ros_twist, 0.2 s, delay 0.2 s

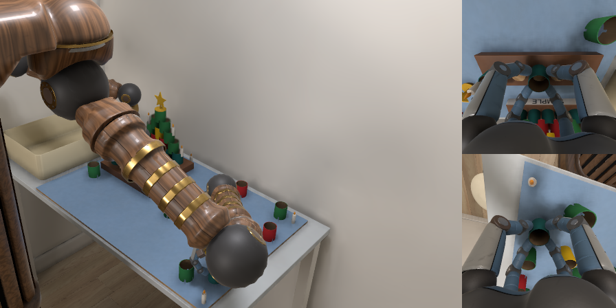R 396 -378 54, 0 0 -100, 51 86 0, 41, tips 0 -31 178, 31 0 178, 0 30 178, -30 0 178. L 576 207 85, 0 0 -100, -70 71 0, 48, tips 0 34 178, 33 0 178, 0 -34 178, -33 0 179. Base. Camera -380 -985 1021, 69 52 -50, 63 -77 7

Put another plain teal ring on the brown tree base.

right_twist: {linear: {x: 0.021, y: 0.061, z: 0.152}, angular: {x: 0.00, y: 0.00, z: -0.04}}
right_gripper: {position: 0.026}
right_thumb: {thumb_x: 0.000, thumb_y: 0.000, thumb_z: 0.000}
right_index: {index_x: 0.000, index_y: 0.000, index_z: 0.000}
right_middle: {middle_x: 0.000, middle_y: 0.000, middle_z: 0.000}
right_ring: {ring_x: 0.000, ring_y: 0.000, ring_z: 0.000}
left_twist: {linear: {x: -0.058, y: 0.016, z: 0.124}, angular: {x: 0.00, y: 0.00, z: 0.00}}
left_gripper: {position: 0.054}
left_thumb: {thumb_x: 0.000, thumb_y: 0.005, thumb_z: 0.000}
left_index: {index_x: 0.005, index_y: 0.000, index_z: 0.000}
left_middle: {middle_x: 0.000, middle_y: -0.006, middle_z: 0.000}
left_ring: {ring_x: 0.000, ring_y: 0.000, ring_z: 0.000}
cmd_vel: {linear: {x: 0.000, y: 0.000}, angular: {z: 0.00}}
